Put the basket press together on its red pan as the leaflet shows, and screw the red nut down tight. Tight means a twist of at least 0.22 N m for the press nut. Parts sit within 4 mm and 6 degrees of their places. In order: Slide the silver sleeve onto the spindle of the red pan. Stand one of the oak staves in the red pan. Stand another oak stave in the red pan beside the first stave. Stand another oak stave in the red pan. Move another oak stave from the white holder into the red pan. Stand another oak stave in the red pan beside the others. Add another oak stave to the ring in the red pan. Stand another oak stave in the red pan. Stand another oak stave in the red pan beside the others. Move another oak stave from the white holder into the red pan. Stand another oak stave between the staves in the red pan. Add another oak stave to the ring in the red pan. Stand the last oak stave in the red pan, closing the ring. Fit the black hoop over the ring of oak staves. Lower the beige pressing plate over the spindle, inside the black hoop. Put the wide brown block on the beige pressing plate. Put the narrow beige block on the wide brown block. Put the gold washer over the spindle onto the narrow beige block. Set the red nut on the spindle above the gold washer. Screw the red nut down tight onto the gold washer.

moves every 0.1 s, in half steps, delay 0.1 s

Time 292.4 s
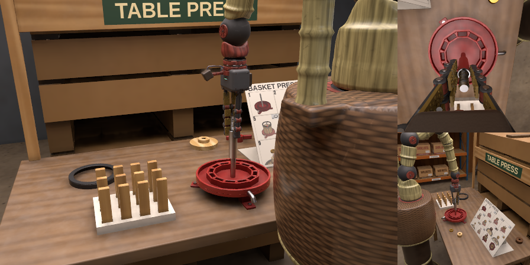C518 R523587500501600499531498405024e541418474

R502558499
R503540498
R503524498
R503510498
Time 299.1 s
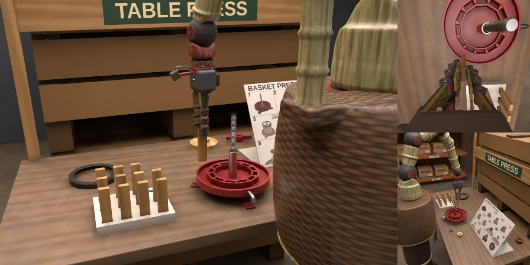C518 R505583509499600500531500405010e536419475

R561502530
R542508520
R528512512
R515508505
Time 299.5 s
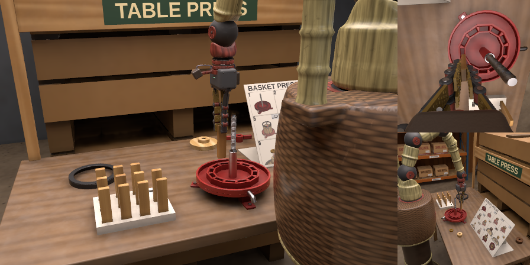C518 R517584515500600500531500405010e541420479

hold
hold
hold
R505506501
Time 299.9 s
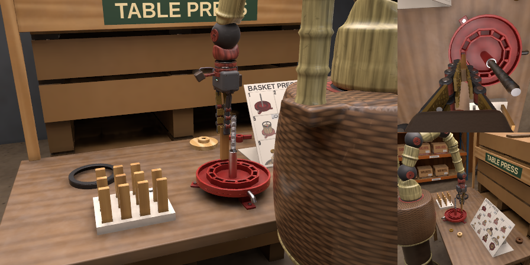C518 R518585515500600500531500405010e541420479

R506516503
R504520502
R502516499
R502514499
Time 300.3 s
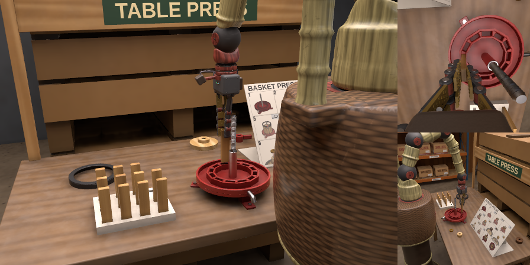C518 R518589516500600500531500405010e540423481

R503516498501500502500
R503514498
R503510498
hold
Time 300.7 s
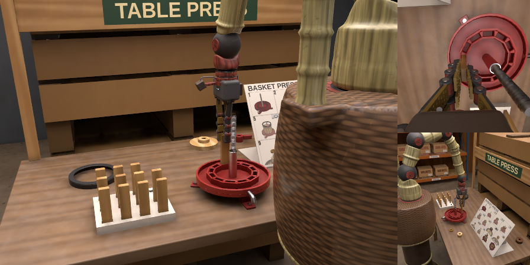C518 R518593516500600500531500405010e539426483

hold
R502496499
hold
R502498499500500500520
R502496499
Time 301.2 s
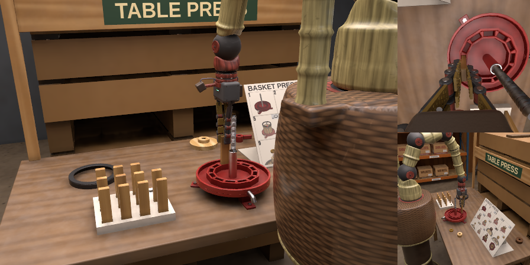C518 R518593516500600500531500405010e539426483

hold
hold
hold
hold
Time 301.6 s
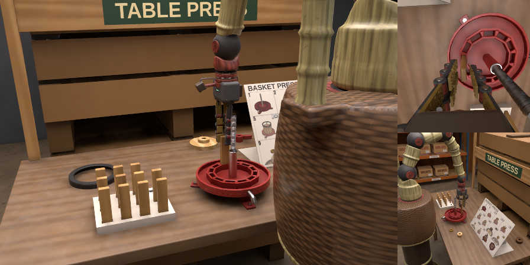C518 R518593516500600500531500405030e539426483

hold
hold
R502474499
R497448495
R479428480
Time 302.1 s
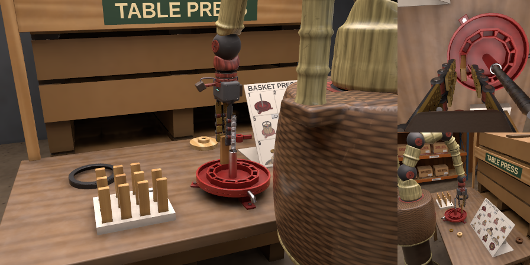C518 R518590516500600500531500405030e540422480

R463430459
R439454445
R426484436
R420508433
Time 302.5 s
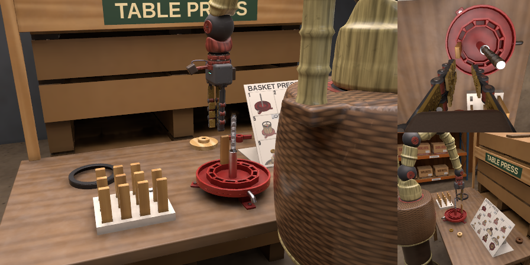C518 R508579507500600501531501405030e535415470

R420516433
R421518430
R422518429
R422518429
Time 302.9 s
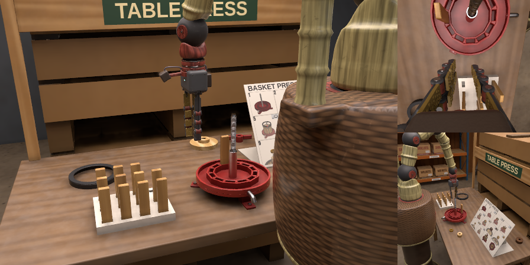C518 R490582493501600501531500405030e524418462

R423518431
R426520436
R437522442498498501500
R455522459
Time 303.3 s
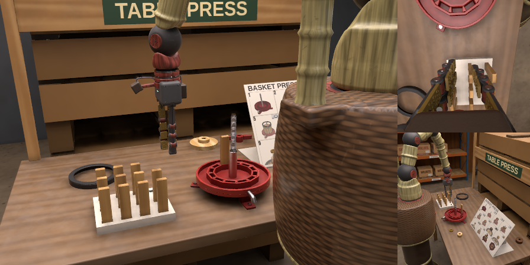C518 R474587479501600501531501405030e513424455

R474520476
R491514489
hold
R503496498499500503500
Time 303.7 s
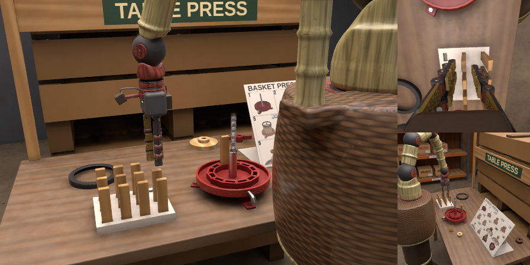C518 R469591475501600500531500405030e509427454

R503496498
hold
R502500499
R502512499
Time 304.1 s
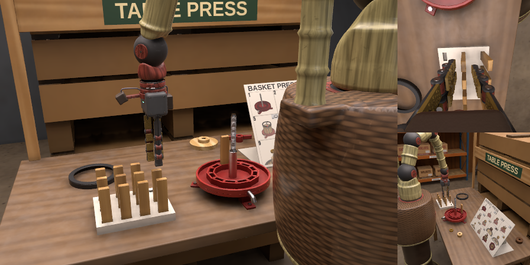C518 R469591475500600500532500405030e510427454

R502526499
R501536497
R501538497500502500470
R503532498
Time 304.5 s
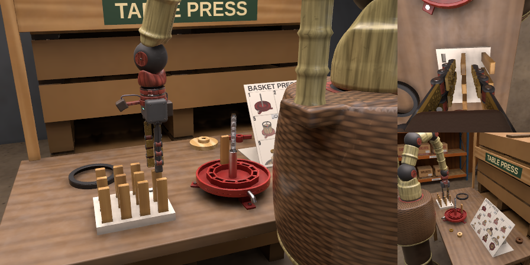C518 R469597475500600500531500405030e506433455

R503522498
R502510499
hold
hold
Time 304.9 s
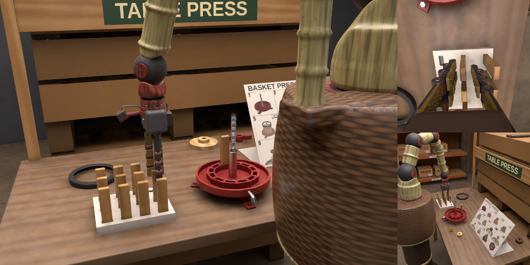C518 R469602474500600500531500405022e505435456

hold
hold
hold
R502472499
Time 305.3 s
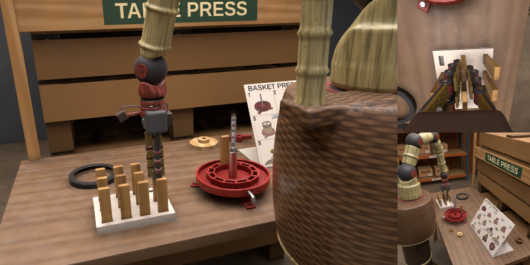C518 R469602474500600500531500405010e505435456

R504444500501498502500
R510416506501492502500
R524406514499486498500
R541416534499480498500
